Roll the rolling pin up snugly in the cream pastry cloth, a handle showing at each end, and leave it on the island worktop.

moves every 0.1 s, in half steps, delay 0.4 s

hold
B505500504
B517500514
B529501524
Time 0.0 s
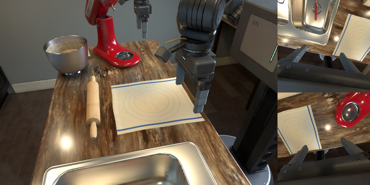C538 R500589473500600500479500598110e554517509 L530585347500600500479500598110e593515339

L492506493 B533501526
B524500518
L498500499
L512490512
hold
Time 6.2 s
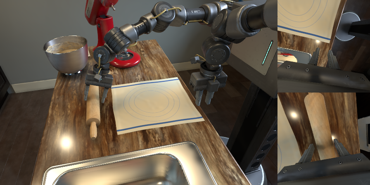C538 R444643412468591475409463482066e521569463 L556625385499600500598501519028e578523336

hold
hold
R500500500500500500460
R500500500500500500460
R502500501500500500460
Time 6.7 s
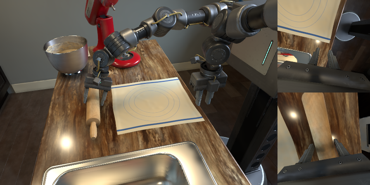C538 R443646411468591475409463482066e522573460 L556625385499600500598501519028e578523336

R502500501500500500460
R502502501500500500490
R500502500500500500490
R508490501500500500490
R523470503
R545454506501500498500
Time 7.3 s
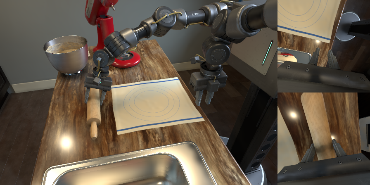C538 R443646411467591475409463482055e522573460 L556625385499600500598501519028e578523336

R576450511501500492500
R602460511502500486500
R614476514503500484500
R618492514503498482500
R618498514502498479500
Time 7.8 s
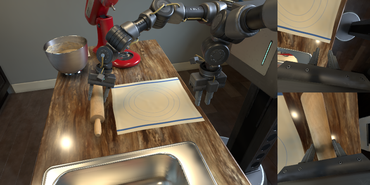C538 R450641412469592476408464482055e520565467 L556625385499600500598500519028e578523336

R618498514502500479500
R620496515504500480500
R620496515503500482500e501486529
R621496513504500480500e500488524 L502500501
R618498514504500480500e500494520
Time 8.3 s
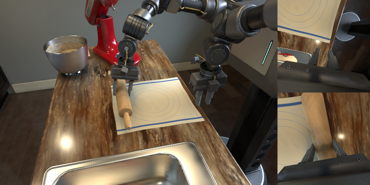C538 R479637416483596479404479481055e518554483 L556625385499600500598501519028e578523335

R614502512504500480500e498500514
R591516511502500486500e496510509
R558532507501500492500e493524501
R529540504e493528497
R511532500e495520496
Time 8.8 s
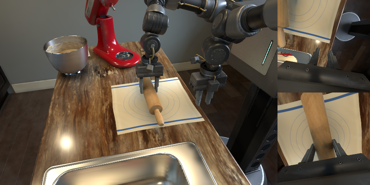C538 R509637419498598482402495481055e518552490 L556625385499600500598501519028e578523336

R504518500e498512495
Re500502500
hold
hold
hold
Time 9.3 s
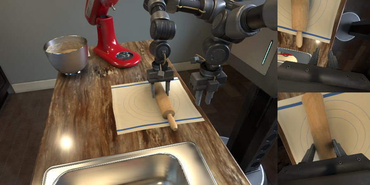C538 R520645421504598483402500481055e517556491 L556625385499600500598501519028e578523336

R500498500
hold
hold
hold
R500502500500500500517
hold
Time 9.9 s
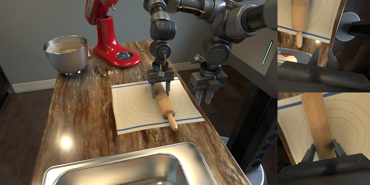C538 R520645421504598483402500481055e517557491 L556625385499600500598501519028e578523336

hold
hold
R500498500
R500484500 L499504506
R500464500 L498510514
R504448506 L497518523
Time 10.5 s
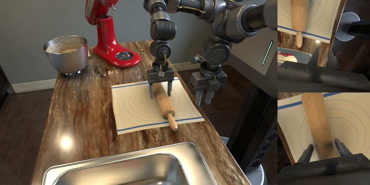C538 R520645421503598483402500481072e517557490 L556625385499600500598501519028e578523336

R513440516502500501500 L496522529
R530456537506500501500 L497522533
R548486560510500502500 L497522533500500500500
R559506575513500501500e505484533 L497524533
R562512579513500501500e506486527 L497524533
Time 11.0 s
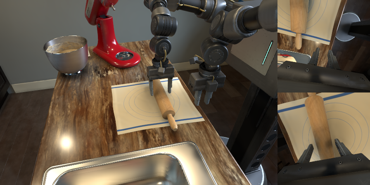C538 R520639421503598483402500481072e518553492 L556627387499600500598501519028e576525338

R564514580513500501500e505488524 L497522532
R564516578514500502500 L497522532
R552512566513500501500 L495520526500500500500
R540510550508500501500 L498516521
R524506530504500500500 L499510513
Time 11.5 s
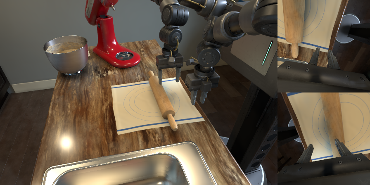C538 R532635436502600491402500481072e520546499 L555634396500600500598501519028e569529346

R510502513
hold
hold
hold
L500500500
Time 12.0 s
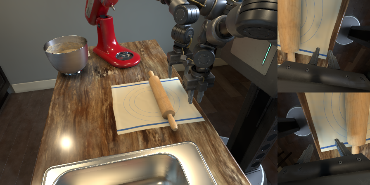C538 R544638451500600499402500482072e520545502 L554638402500600500598500519028e565533352

hold
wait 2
R503516499502500501460 L503516499
R503532499502500501460 L503532499
R500542500500500500460 L500542500e483528508
R498544499500500500460 L497542501e483528510
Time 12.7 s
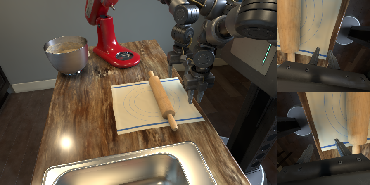C538 R544638451500600499402500481072e520545503 L554638402500600500598500519028e565533352

R499536502500500500473 L500536500e486526507
R502526501 L502528501
R502520501 L503520499
R501516498 L500514500
L500508500
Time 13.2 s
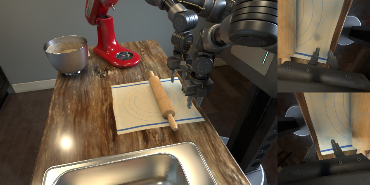C538 R544646451500600500402500482041e518552500 L554646402500600500598500519028e562538354

L500506500
hold
hold
R500504500500500500494 L500506500500500500494
hold
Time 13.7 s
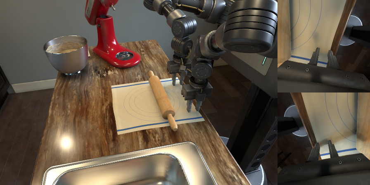C538 R545650451500600500402500481028e517556499 L554650402500600500598500519028e560542354

hold
R500504500500500500494 L500506500500500500494
L498506499500500500494
R497504501500500500494 L498506499500500500494
L498506499500500500494
R498504499500500500497 L500506500500500500495
R500504500
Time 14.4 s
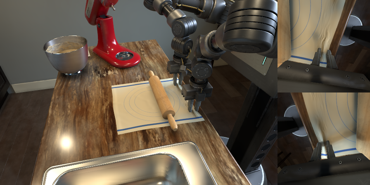C538 R545650451500600500402500481016e517556499 L554650402500600500598500519019e560542354

R500504500500500500497 L500506500500500500497
hold
hold
hold
L500506500500500500497
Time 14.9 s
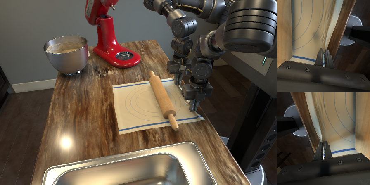C538 R545650451500600500402500481005e517556499 L554650402500600500598500519006e560542354

R500504500501500498504
hold
L500506500501500498504
hold
hold
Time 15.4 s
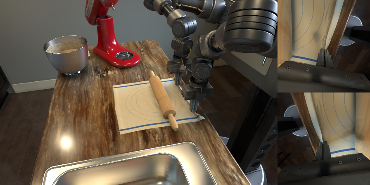C538 R545650451500600500402500481002e517556499 L554650402499600500598501519002e560542354

hold
hold
hold
R487482499 L490484498
R476458496 L478460495
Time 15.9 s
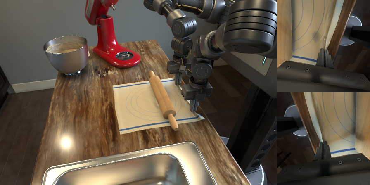C538 R545650451500600500402500481002e517556499 L554650402500600500598500519002e560542354

R467440495e516448524 L466440494
R464434493 L462432492
R456434492 L456434492
R446442490 L447442490e521464502
R436458488e518458508 L436458488
R428472486e517464496 L428472486
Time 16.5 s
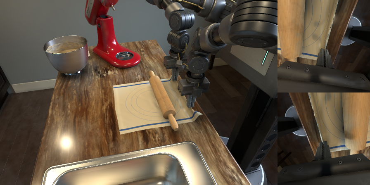C538 R539641450501600500402501481002e519550502 L549642401500600500598500519002e563537352

R424492485499500502500e507486490 L426492485
R430510485 L428510484499500502500
R442522488 L440522487
R456524492 L457526493
R471520496 L472518494
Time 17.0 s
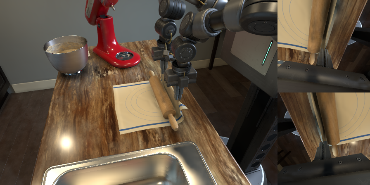C538 R522630447501600500402501481002e523539505 L532630398500600500598500519002e566531353

R484510497 L484510497
R493502497 L492502499
R498500499
hold
hold
